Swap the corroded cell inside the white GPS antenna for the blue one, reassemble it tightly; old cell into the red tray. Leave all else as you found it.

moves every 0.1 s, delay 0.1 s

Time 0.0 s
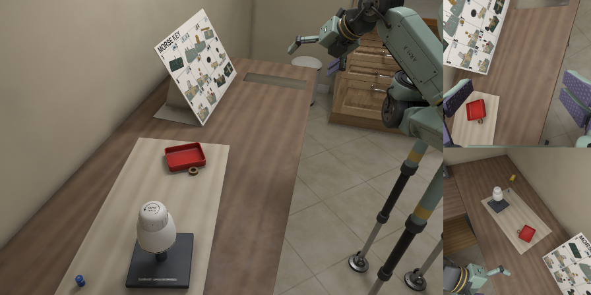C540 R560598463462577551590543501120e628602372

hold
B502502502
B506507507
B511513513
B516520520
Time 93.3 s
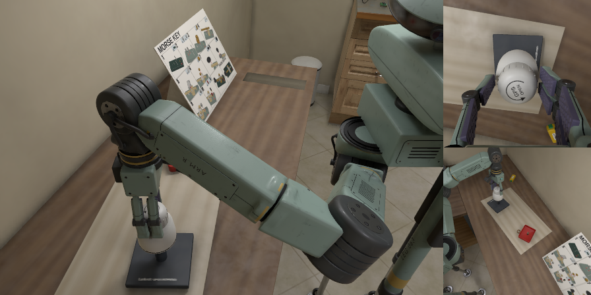C540 R467624349501600500502500400070e544599319

hold
hold
R500492500
R500481500
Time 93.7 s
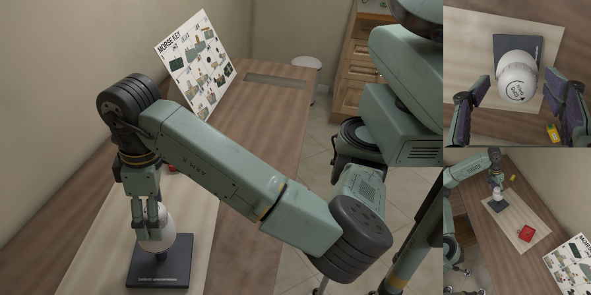C540 R467623349501600500502500400080e544599319

R502470501499500501500
R506463502499500503500e505478509
R515465507497500508500e520479502
R525473510495500513500e534486493
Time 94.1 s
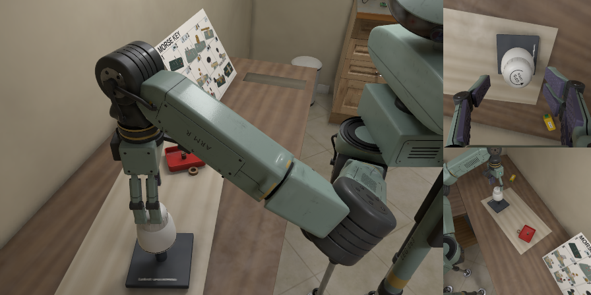C540 R469610350497600498502499400080e544592322

R529482511495500514500e533498488
R526487510495500512500e523508487
R519491507496500510500e515509490
R513494505498500506500
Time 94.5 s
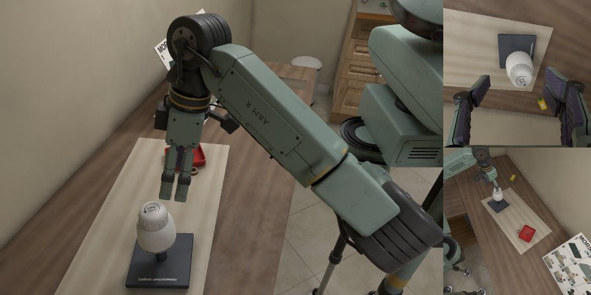C540 R480602355477597490503491400080e557590318

R507497503500500503500
hold
R500500500500500500500
hold
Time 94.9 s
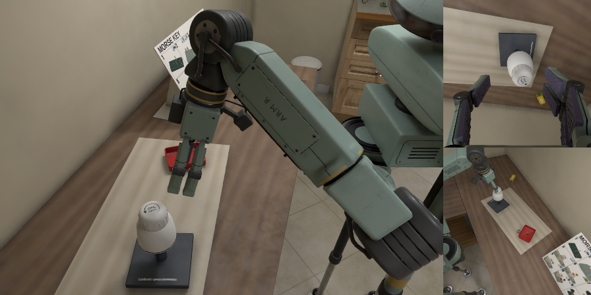C540 R483601356473596489504490401080e560592316

hold
hold
hold
hold
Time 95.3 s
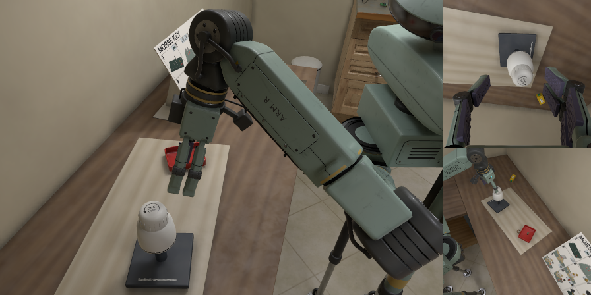C540 R483601356473596489504490401080e560592316

hold
hold
hold
hold
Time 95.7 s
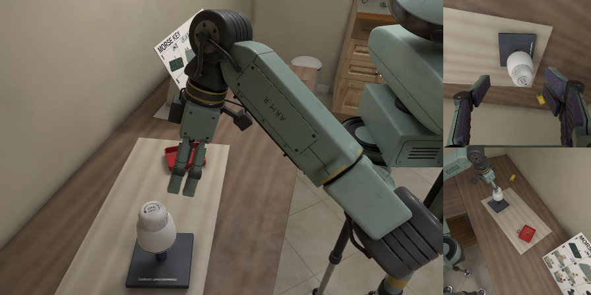C540 R483601356473596489504490401080e560592316

done
